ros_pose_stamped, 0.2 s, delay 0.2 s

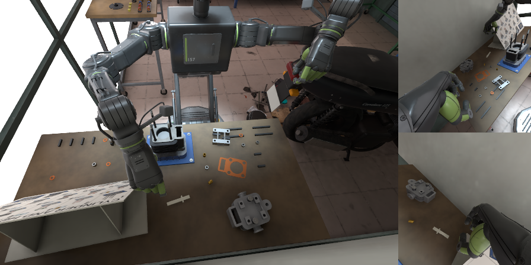R 674 -179 989, -2 12 -99, 96 28 2, 12, tips 17 27 106, 17 65 108, 6 44 74, -10 40 66, -21 39 59. L 399 274 1091, -8 -23 -97, -94 35 -1, 12, tips 17 -28 107, 17 -66 108, 7 -44 74, -10 -40 66, -22 -39 60. Base. Camera 856 -108 1498, -55 9 -83, 11 99 3
right_pose: {position: {x: 0.6744, y: -0.1795, z: 0.9893}, orientation: {x: -0.598, y: -0.799, z: -0.042, w: 0.043}}
right_gripper: {position: 0.0121}
right_thumb: {thumb_x: 0.0170, thumb_y: 0.0273, thumb_z: 0.1064}
right_index: {index_x: 0.0175, index_y: 0.0648, index_z: 0.1078}
right_middle: {middle_x: 0.0060, middle_y: 0.0438, middle_z: 0.0741}
right_ring: {ring_x: -0.0104, ring_y: 0.0399, ring_z: 0.0660}
right_little: {little_x: -0.0213, little_y: 0.0393, little_z: 0.0593}
left_pose: {position: {x: 0.3994, y: 0.2743, z: 1.0912}, orientation: {x: 0.568, y: -0.814, z: 0.072, w: 0.099}}
left_gripper: {position: 0.0119}
left_thumb: {thumb_x: 0.0170, thumb_y: -0.0280, thumb_z: 0.1068}
left_index: {index_x: 0.0175, index_y: -0.0659, index_z: 0.1079}
left_middle: {middle_x: 0.0067, middle_y: -0.0439, middle_z: 0.0737}
left_ring: {ring_x: -0.0099, ring_y: -0.0398, ring_z: 0.0659}
left_little: {little_x: -0.0216, little_y: -0.0388, little_z: 0.0596}
base: {forward: 0.0000, left: 0.0000, turn_left: 0.000}

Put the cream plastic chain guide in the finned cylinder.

right_pose: {position: {x: 0.6928, y: -0.1742, z: 0.8918}, orientation: {x: -0.610, y: -0.791, z: -0.035, w: 0.016}}
right_gripper: {position: 0.0110}
right_thumb: {thumb_x: 0.0170, thumb_y: 0.0286, thumb_z: 0.1065}
right_index: {index_x: 0.0176, index_y: 0.0657, index_z: 0.1080}
right_middle: {middle_x: 0.0060, middle_y: 0.0437, middle_z: 0.0750}
right_ring: {ring_x: -0.0102, ring_y: 0.0404, ring_z: 0.0654}
right_little: {little_x: -0.0209, little_y: 0.0388, little_z: 0.0593}
left_pose: {position: {x: 0.3990, y: 0.2741, z: 1.0913}, orientation: {x: 0.568, y: -0.814, z: 0.073, w: 0.099}}
left_gripper: {position: 0.0118}
left_thumb: {thumb_x: 0.0169, thumb_y: -0.0282, thumb_z: 0.1068}
left_index: {index_x: 0.0174, index_y: -0.0665, index_z: 0.1078}
left_middle: {middle_x: 0.0067, middle_y: -0.0436, middle_z: 0.0733}
left_ring: {ring_x: -0.0099, ring_y: -0.0398, ring_z: 0.0661}
left_little: {little_x: -0.0214, little_y: -0.0388, little_z: 0.0596}
base: {forward: 0.0000, left: -0.0001, turn_left: 0.000}
